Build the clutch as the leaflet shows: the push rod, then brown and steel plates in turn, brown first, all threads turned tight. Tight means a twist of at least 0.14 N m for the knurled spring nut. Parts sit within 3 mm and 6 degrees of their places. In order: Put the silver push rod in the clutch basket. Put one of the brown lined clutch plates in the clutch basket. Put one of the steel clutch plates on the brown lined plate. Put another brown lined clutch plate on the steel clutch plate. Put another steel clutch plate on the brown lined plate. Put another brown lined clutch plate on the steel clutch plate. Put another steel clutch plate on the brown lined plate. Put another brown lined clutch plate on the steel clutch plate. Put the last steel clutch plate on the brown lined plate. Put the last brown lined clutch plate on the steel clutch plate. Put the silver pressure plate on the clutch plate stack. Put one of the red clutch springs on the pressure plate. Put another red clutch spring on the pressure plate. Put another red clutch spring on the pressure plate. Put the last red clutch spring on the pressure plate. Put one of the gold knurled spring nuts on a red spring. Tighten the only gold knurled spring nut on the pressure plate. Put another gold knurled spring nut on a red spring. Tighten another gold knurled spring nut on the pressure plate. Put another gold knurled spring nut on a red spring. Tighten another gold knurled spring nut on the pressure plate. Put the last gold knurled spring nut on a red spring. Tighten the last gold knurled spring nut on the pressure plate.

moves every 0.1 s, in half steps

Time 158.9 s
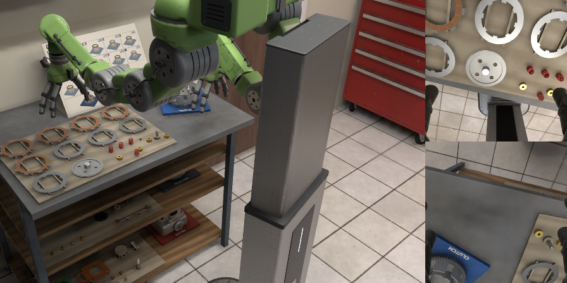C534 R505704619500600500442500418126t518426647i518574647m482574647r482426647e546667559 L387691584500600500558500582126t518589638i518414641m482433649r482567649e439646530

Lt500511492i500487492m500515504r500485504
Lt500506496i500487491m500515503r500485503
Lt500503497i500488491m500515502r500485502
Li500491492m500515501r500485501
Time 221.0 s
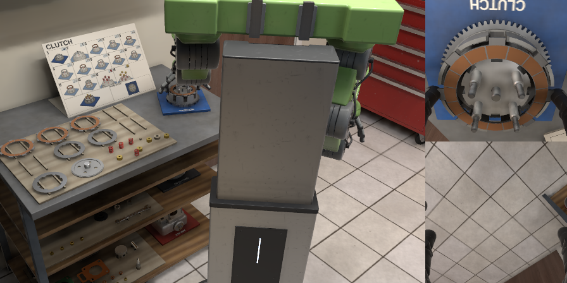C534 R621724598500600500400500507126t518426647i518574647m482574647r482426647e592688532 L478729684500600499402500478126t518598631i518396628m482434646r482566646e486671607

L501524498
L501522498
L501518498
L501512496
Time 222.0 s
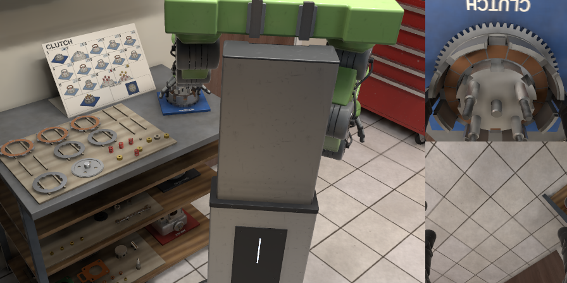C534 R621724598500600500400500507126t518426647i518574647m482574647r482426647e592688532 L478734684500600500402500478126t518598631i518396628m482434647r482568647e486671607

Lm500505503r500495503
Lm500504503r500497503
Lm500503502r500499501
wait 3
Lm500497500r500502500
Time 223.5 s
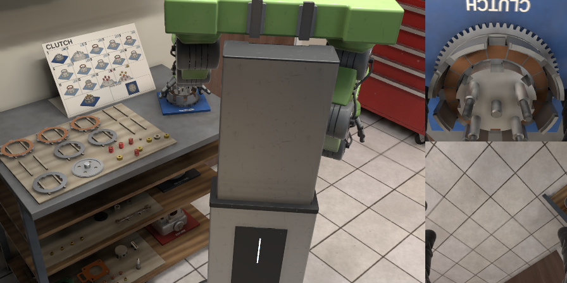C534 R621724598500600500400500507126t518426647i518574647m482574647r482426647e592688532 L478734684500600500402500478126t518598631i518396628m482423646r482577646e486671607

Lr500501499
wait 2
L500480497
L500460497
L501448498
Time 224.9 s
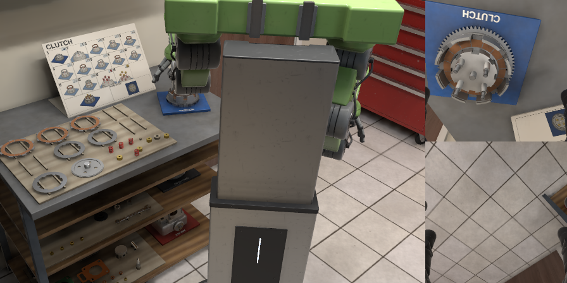C534 R621725598500600500400500507126t518426647i518574647m482574647r482426647e592688532 L469710674500600501407500462126t518598631i518396628m482422645r482578645e482673601

L423490412497458500500
L423496412497458500500
L423500412496458499500
L423504412496458499500
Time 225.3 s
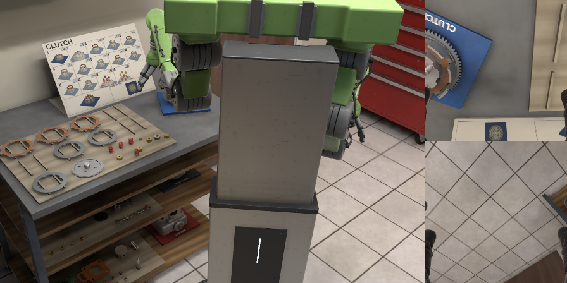C534 R621724598500600500400500507126t518426647i518574647m482574647r482426647e592688532 L454709657500600501422501437126t518598631i518396628m482422645r482578645e476675588

L423506412497460500500
L422508414497460500500
L422510414497458500500
L422514414497458500500
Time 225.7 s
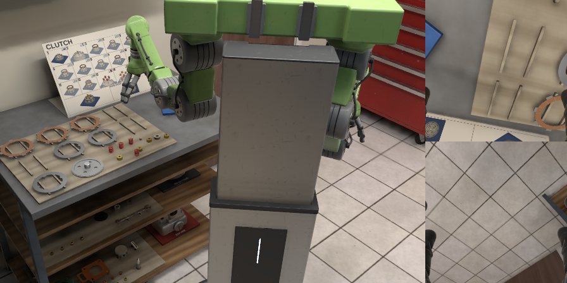C534 R621724598500600500400500507126t518426647i518574647m482574647r482426647e592688532 L440710642501600501440501420126t518598631i518396628m482422645r482578645e472676576

L421516415499458502500
L422520416499460502500
L424526418497460500500
L429536424498462499500
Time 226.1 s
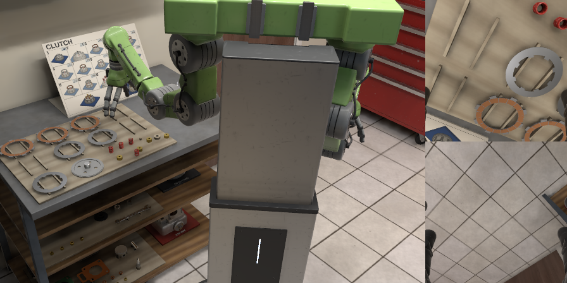C534 R621724598500600500400500507126t518426647i518574647m482574647r482426647e592688532 L422714623500600500470500405126t518598631i518396628m482422645r482578645e468680568

L436544431500462500500
L452552448499468502500
L466554465499474502500
L483546483499484502500
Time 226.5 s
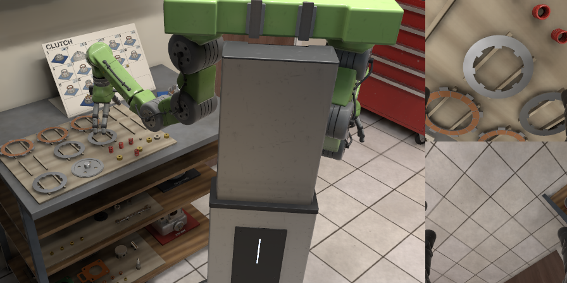C534 R621724598500600500400500507126t518426647i518574647m482574647r482426647e592688532 L411725612501600500492500400126t518598631i518396628m482422645r482578645e465688564

L494532491
L501516496500498503500
hold
hold
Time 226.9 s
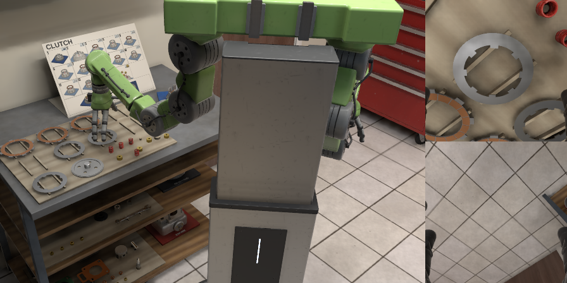C534 R621724598500600500400500507126t518426647i518574647m482574647r482426647e592688532 L410730611500600500496500400126t518598631i518396628m482422645r482578645e465691563

hold
L503512502500502500500
L505526504500504500500
L505532504
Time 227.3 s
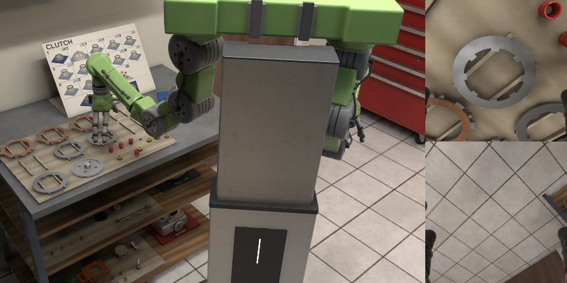C534 R621724598500600500400500507126t518426647i518574647m482574647r482426647e592688532 L410732612500600500495500400126t518598631i518396628m482422645r482578645e466692563

L504528501
L503524500
L502520497
L501516498
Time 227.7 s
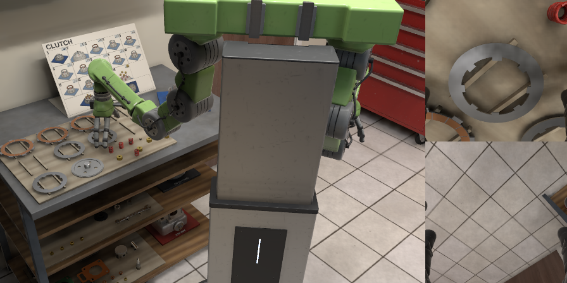C534 R621724598500600500400500507126t518426647i518574647m482574647r482426647e592688532 L410738612500600500494500400126t518598631i518396628m482422645r482578645e466694562

L501514498
hold
hold
hold
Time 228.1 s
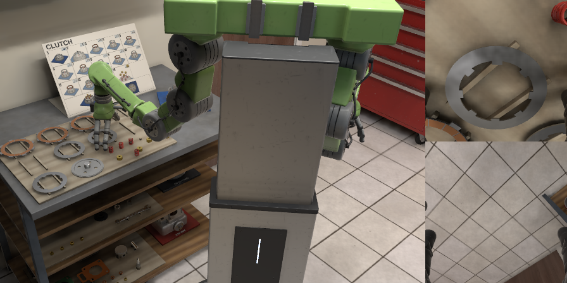C534 R621724598500600500400500507126t518426647i518574647m482574647r482426647e592688532 L410740612500600500494500400126t518598631i518396628m482422645r482578645e467694562

hold
Lm500503501r500496501
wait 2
Lm500503500r500496500
Lr500496500
Lm500503500r500496500
Lm500504501r500495501
Lm500505501r500494501
Lm500505501r500494501
Lm500504500r500495500
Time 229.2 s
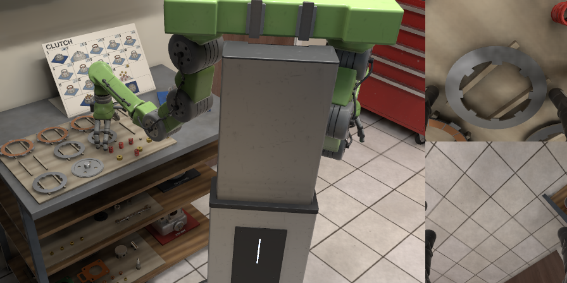C534 R621724598500600500400500507126t518426647i518574647m482574647r482426647e592688532 L410740612500600500494500400126t518598631i518396628m482432647r482565647e467694562

Lm500504500r500495500
Lm500504500r500497500
Lm500505500r500495500
Lm500505500
Lm500505500
Lm500506500r500497500
Lm500507500r500496500
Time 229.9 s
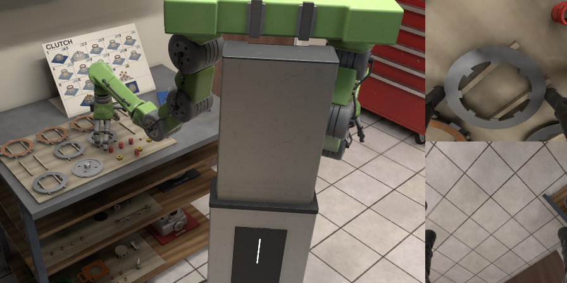C534 R621724598500600500400500507126t518426647i518574647m482574647r482426647e592688532 L410740612500600500494500400126t518598631i518396628m482440646r482560646e467694562

Lm500508500r500494500
Lm500510501r500491501
Lm500511501r500489501
Lm500512502r500487502
hold
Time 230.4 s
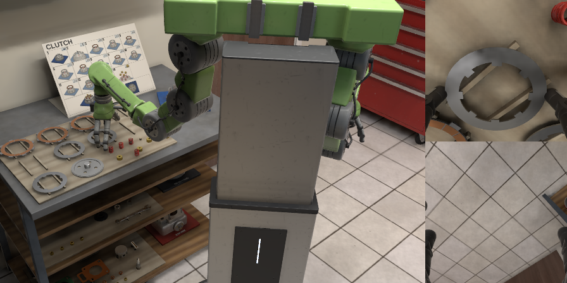C534 R621724598500600500400500507126t518426647i518574647m482574647r482426647e592688532 L410740612500600500494500400126t518598631i518396628m482441646r482559646e467694562

hold
hold
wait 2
L501496498
L501494498
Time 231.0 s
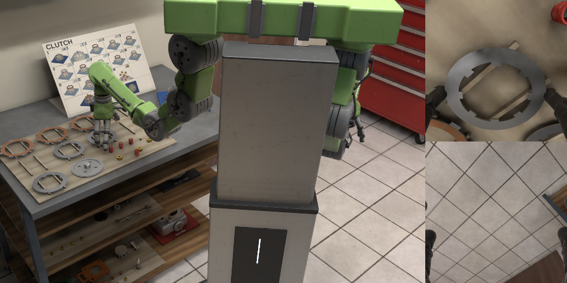C534 R621724598500600500400500507126t518426647i518574647m482574647r482426647e592688532 L410740612500600500494500400126t518598631i518396628m482441646r482559646e467694562

L501492498
L501488498
L501486498
hold
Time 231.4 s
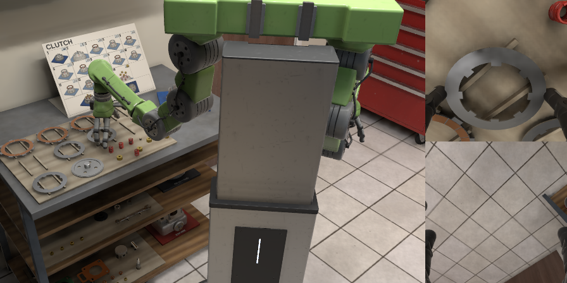C534 R621724598500600500400500507126t518426647i518574647m482574647r482426647e592688532 L410738612500600500494500400126t518598631i518396628m482441646r482559646e466694562

hold
hold
L501480498
L501462498
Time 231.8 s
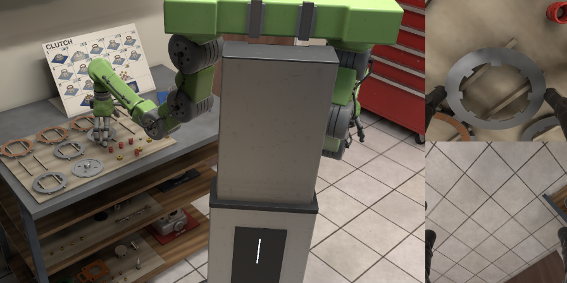C534 R621724598500600500400500507126t518426647i518574647m482574647r482426647e592688532 L410735612500600500494500400126t518598631i518396628m482441646r482559646e466693563

L504444501500502500500
L511436508500506500500
L526428526500510500500
L544426542500512500500
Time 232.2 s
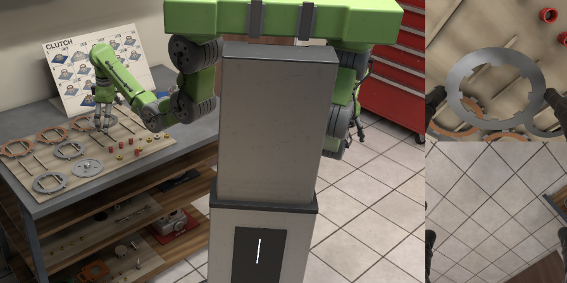C534 R621724598500600500400500507126t518426647i518574647m482574647r482426647e592688532 L414723616500600500489500401126t518598631i518396628m482441646r482559646e466688565

L559436558500514500500
L569448568498514499500
L573462573498514499500
L573470573501514498500
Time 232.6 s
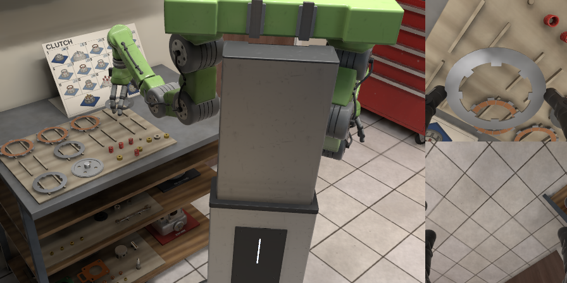C534 R621724598500600500400500507126t518426647i518574647m482574647r482426647e592688532 L428713630500600499480499402126t518598631i518396628m482441646r482559646e469679571

L574476576501514498500
L575480577501514498500
L575482577503516500500
L576486575503516500500
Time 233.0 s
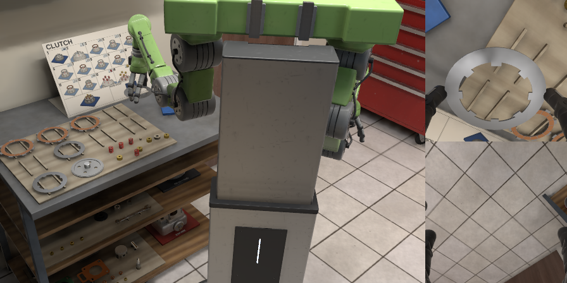C534 R621724598500600500400500507126t518426647i518574647m482574647r482426647e592688532 L443709646500600500469500405126t518598631i518396628m482441646r482559646e473675580

L576488575503514500500
L575490577501514498500
L575492577500514500500
L575494577502514501500
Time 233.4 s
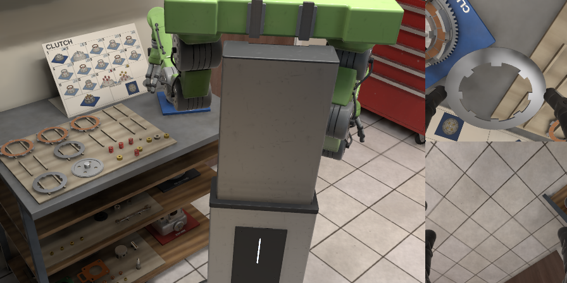C534 R621724598500600500400500507126t518426647i518574647m482574647r482426647e592688532 L457708660500600499461499408126t518598631i518396628m482441646r482559646e477672591

L575498577503514500500
L575500577503514500500
L573506573503514500500
L567514568503514500500
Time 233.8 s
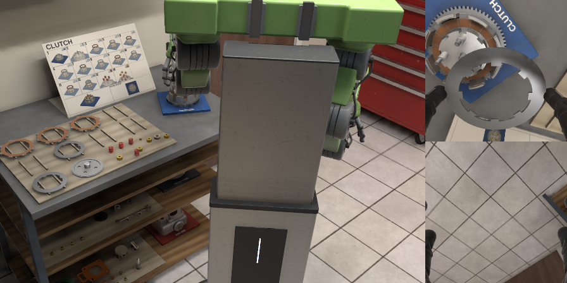C534 R621724598500600500400500507126t518426647i518574647m482574647r482426647e592688532 L472709676500600498452499412126t518598631i518396628m482441646r482559646e483668604

L554524554503512500500
L539532538504508498500
L520532520
L505528506
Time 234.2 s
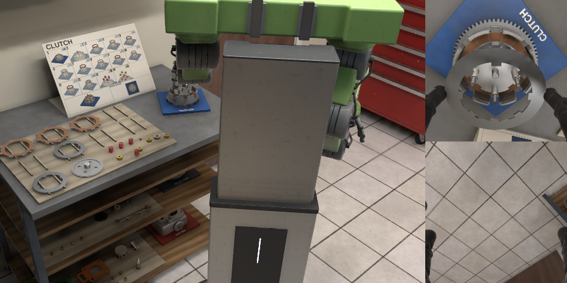C534 R621725598500600500400500507126t518426647i518574647m482574647r482426647e592688531 L481716685501600499447499415126t518598631i518396628m482441646r482559646e487665610

L498516499
hold
L497498498502500501500
hold
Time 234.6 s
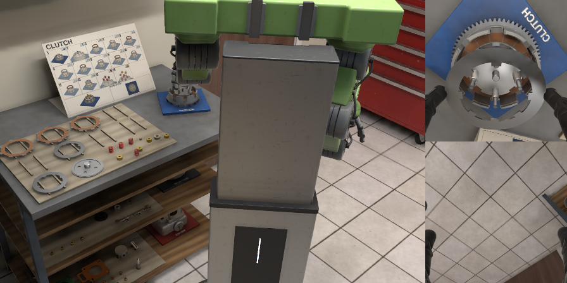C534 R621724598500600500400500507126t518426647i518574647m482574647r482426647e592688531 L481717685500600500447500415126t518598631i518396628m482441646r482559646e487666609

L500500497502500501500
L500508497502500501500
L500520497
L500526497
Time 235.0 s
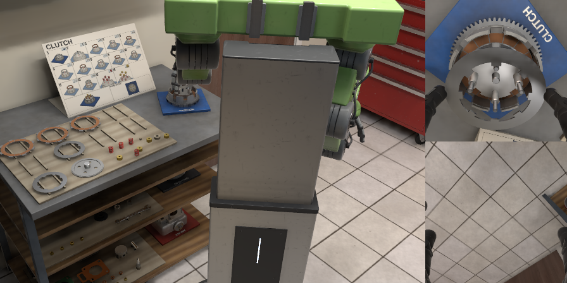C534 R621724598500600500400500507126t518426647i518574647m482574647r482426647e592688532 L481720686500600500447500415126t518598631i518396628m482441646r482559646e487667609

L500526497
L500524497500500503500
L500522497
L501518496506500509500
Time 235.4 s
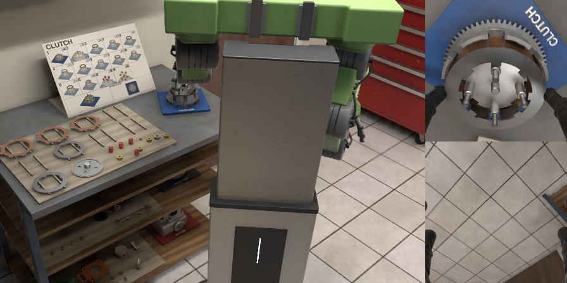C534 R621724598500600500400500507126t518426647i518574647m482574647r482426647e592688532 L481726686498600500447499415126t518598631i518396628m482441646r482559646e488668609

L502512497513500517500
L505512494515500521500
L505510494511500518500
L502508497506500512500
